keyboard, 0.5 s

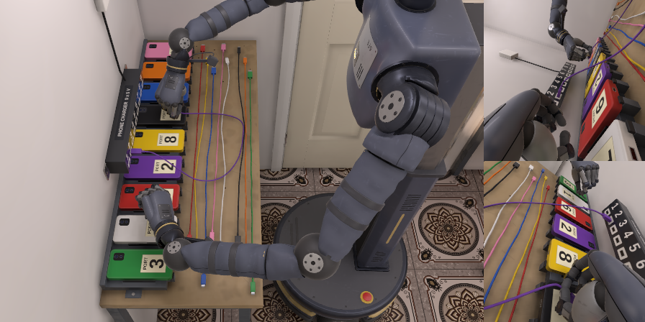R -193 1088 943, -2 100 1, -32 0 -95, 0, tips 17 42 106, 20 51 107, 7 45 63, -10 43 56, -22 41 51. L -245 1064 617, -63 64 44, -5 53 -85, 1, tips 17 -35 106, 18 -58 108, 6 -43 74, -10 -40 66, -21 -39 59. Base. Camera 1144, 0 82 58, 100 0 0

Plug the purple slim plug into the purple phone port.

R> d55 r4 s42 k7 q6 j1 L> x1
